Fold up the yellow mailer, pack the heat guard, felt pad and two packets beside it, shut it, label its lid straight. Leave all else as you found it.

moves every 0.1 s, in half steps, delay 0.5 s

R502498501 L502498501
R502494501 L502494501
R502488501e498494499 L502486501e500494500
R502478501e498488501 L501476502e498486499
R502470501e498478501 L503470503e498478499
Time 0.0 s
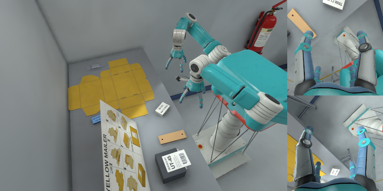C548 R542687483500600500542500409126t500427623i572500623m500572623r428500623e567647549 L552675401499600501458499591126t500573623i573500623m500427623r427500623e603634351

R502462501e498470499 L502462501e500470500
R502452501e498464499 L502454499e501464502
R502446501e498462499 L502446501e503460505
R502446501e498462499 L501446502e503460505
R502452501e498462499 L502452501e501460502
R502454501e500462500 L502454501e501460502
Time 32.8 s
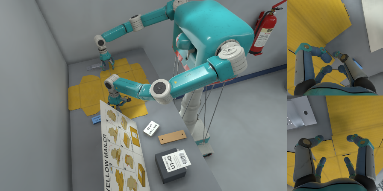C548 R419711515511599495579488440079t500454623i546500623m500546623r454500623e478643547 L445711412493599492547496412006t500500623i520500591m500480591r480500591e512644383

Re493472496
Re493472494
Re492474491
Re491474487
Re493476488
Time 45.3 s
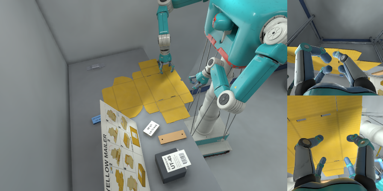C548 R524696484507600496581492441079t500454623i546500623m500546623r454500623e528616554 L569713454454589502577541450006t500500624i520500591m500480591r480500591e591660379

R466522488503494505500
R466522488503494505500
R466522488501494504500
R467522491501494504500
R467524491501494504500
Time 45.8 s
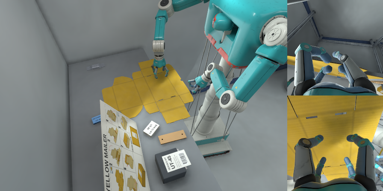C548 R514703481505600497584495446079t500454623i546500623m500546623r454500623e528620547 L569723456451587502577545455006t500500624i520500591m500480591r480500591e596665383

R468524489501494502500
R476528491501496502500
R487530496499498502500
R494522498499498502500
R498508499
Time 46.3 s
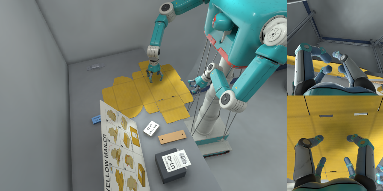C548 R505710478501600499587499451079t500454623i546500623m500546623r454500623e530624539 L569723456451587502577544455006t500500624i520500591m500480591r480500591e596665383

hold
R502498501
hold
hold
R502500501
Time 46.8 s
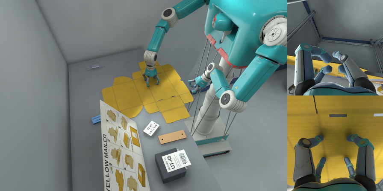C548 R500717476500600500589500454079t500454623i546500623m500546623r454500623e533629531 L569723456451587502577544455006t500500624i520500591m500480591r480500591e596665383

R502506501
R502510501
R502516501
R502516501
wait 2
R502520501 L473498492499500502500
